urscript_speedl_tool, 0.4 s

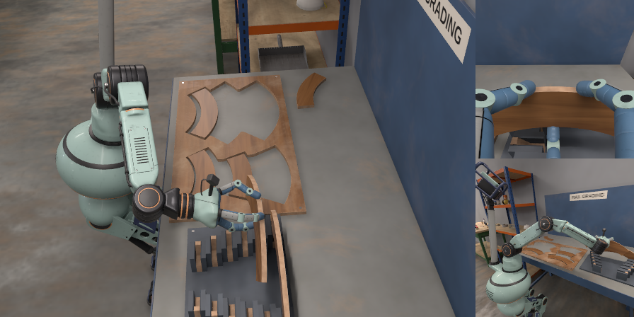R -3 916 888, 97 22 8, -4 51 -86, 66, tips 0 -35 145, 31 21 146, -45 23 147. Base. Camera 1115, -3 65 76, 100 5 0

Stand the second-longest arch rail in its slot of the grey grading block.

speedl(in_tool([0.032, 0.153, 0.002, 0.16, 0.44, -0.08]), a=5)
rq_move(163)
set_thumb([0.000, 0.000, 0.000])
set_index([0.000, 0.000, 0.000])
set_middle([0.000, 0.000, 0.000])
set_base([0.000, 0.000, 0.000])
